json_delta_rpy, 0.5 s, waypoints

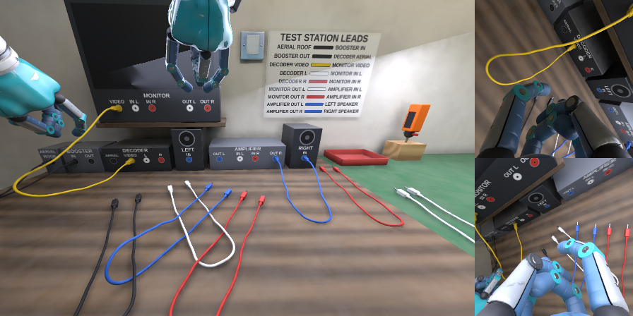R 478 71 1084, 60 26 -76, -69 -30 -65, 0, tips 0 17 97, 15 0 123, 0 -16 71, -15 0 123. L 465 325 1004, 62 19 -76, 73 22 65, 0, tips 0 -17 97, 15 0 123, 0 16 70, -15 0 123. Base. Head 0 20. Camera 170 0 1060, 94 0 -35, 0 -100 0

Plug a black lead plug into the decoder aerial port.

{"right": {"position": {"x": 0.2, "y": -0.1, "z": 0.1}, "thumb": {"thumb_x": 0.0, "thumb_y": 6.9, "thumb_z": -12.0}, "index": {"index_x": -0.1, "index_y": 0.0, "index_z": 0.0}, "middle": {"middle_x": 0.0, "middle_y": -0.8, "middle_z": 8.2}, "ring": {"ring_x": 0.1, "ring_y": 0.0, "ring_z": 0.0}}, "left": {"position": {"x": -48.9, "y": -46.5, "z": -84.6}, "rotation": {"roll": 0.0, "pitch": 0.1, "yaw": 9.8}, "thumb": {"thumb_x": 0.0, "thumb_y": -6.3, "thumb_z": -11.6}, "index": {"index_x": 0.4, "index_y": 0.0, "index_z": -0.2}, "middle": {"middle_x": 0.0, "middle_y": 0.8, "middle_z": 7.9}, "ring": {"ring_x": -0.2, "ring_y": 0.0, "ring_z": 0.3}}, "base": {"forward": 0.1, "left": 0.0, "turn_left": 0.0}}
